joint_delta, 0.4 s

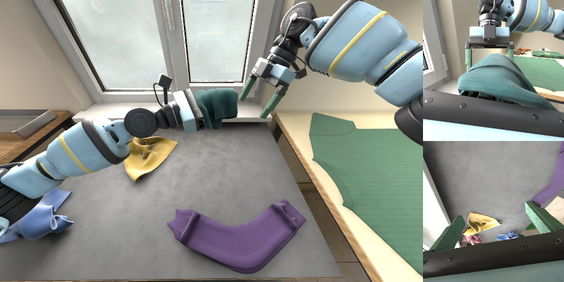R joints 139 21 -89 50 -58 97 103, 643 -130 390, -16 40 -90, -93 -37 0, 108. L joints 104 35 -66 104 109 -11 134, 595 -31 427, 35 -93 9, -91 -36 -22, 4. Torso joints 257. Base. Head 0 43. Camera 242 0 609, 73 0 -68, 0 -100 0

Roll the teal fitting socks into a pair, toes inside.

L498501488495561505600496 B500500500
